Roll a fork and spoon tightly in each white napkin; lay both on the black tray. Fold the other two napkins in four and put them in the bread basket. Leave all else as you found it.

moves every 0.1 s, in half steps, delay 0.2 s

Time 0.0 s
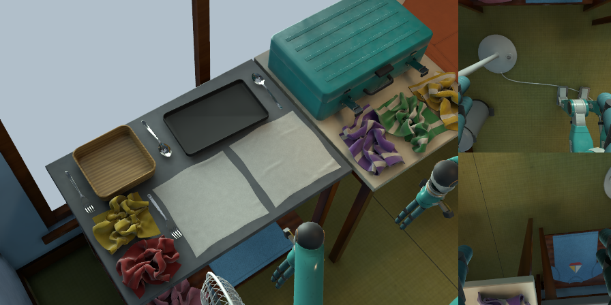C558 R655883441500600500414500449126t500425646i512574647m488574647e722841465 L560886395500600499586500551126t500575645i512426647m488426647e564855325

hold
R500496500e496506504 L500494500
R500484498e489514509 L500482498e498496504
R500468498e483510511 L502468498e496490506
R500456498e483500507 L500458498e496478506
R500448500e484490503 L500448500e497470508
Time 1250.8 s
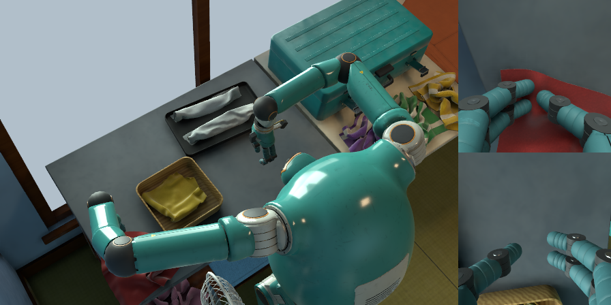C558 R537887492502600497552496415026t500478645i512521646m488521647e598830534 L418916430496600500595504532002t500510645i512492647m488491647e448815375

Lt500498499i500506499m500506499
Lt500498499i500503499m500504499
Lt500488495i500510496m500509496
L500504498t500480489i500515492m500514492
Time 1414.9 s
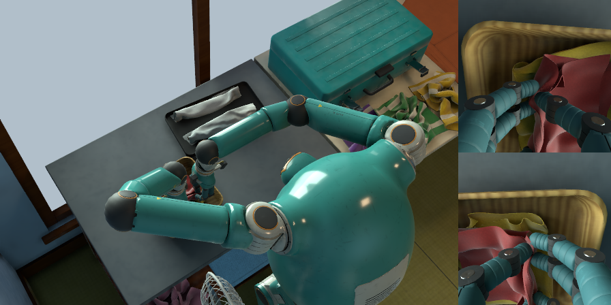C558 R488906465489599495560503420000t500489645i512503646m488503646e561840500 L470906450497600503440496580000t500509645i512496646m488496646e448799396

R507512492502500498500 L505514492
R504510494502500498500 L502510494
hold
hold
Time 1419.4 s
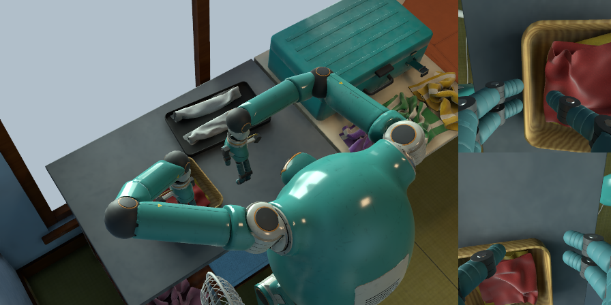C558 R517883476498599489555491417060t500461645i512538647m488538647e579832523 L478891443507599490445512583023t500521645i512480647m488480647e450794390

R563484535502502498500 L514502497500502500500
R563486535502502498500 L514502499500502500500
R563488537502502500500 L514504499
R565490537502502500500 L516506499502502502500
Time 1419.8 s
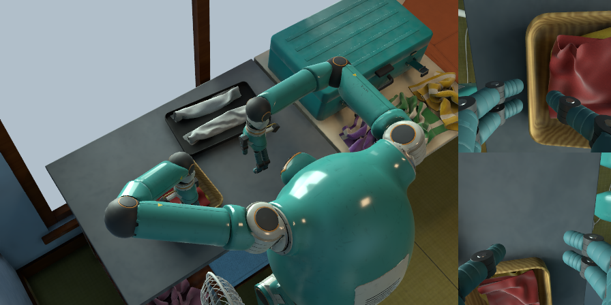C558 R530880484498600490553493416060t500461645i512538647m488538647e592830531 L481892443506599490447511584023t500521645i512480647m488480647e450794391

R560492533502502498500 L514506499
R546494526 L510506499500502500500
R529498516 L506504500
R512500507502500500500
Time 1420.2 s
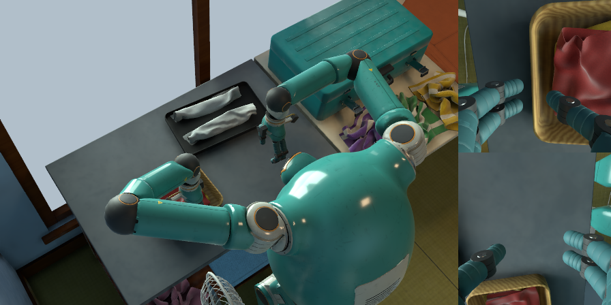C558 R544877491498600492552494415060t500461645i512538647m488538647e606828536 L484893442505599491448510585023t500521645i512480647m488480647e449794393

hold
L500500500
R500500500
hold
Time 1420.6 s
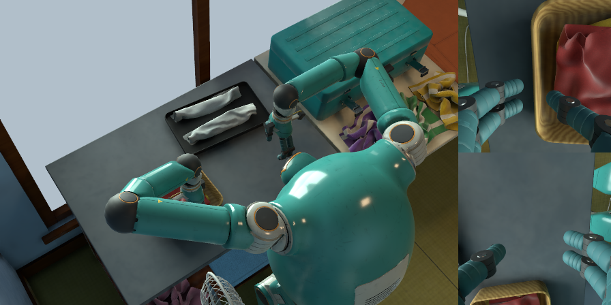C558 R548877493498600493552495415060t500461645i512538647m488538647e611828537 L485893442506599491448511585023t500521645i512480647m488480647e449795394

hold
L502508500
L504514500502498500500
L506520500502496502500
L508524499502494502500e499506518
L508526501502494500500
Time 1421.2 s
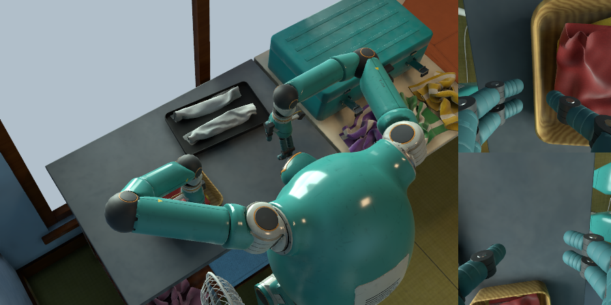C558 R548877493498600493552495415060t500461645i512538647m488538647e610828537 L485895443506599492448510585023t500521645i512480647m488480647e449795394

L506526500502494500500
L504528500
L502528500500496500500
L502526502500496500500
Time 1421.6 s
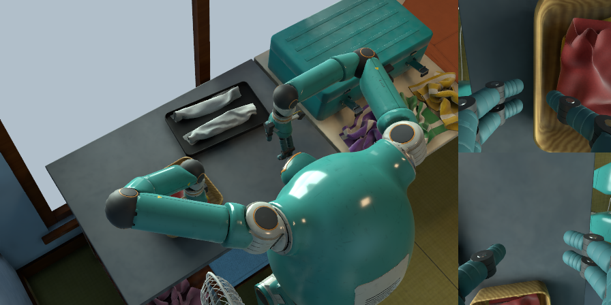C558 R548877493498600493552495415060t500461645i512538647m488538647e610828537 L487900443505600493444509582023t500521645i512480647m488480647e449797398

L502526502
L500522502
L498516500500498500500
hold
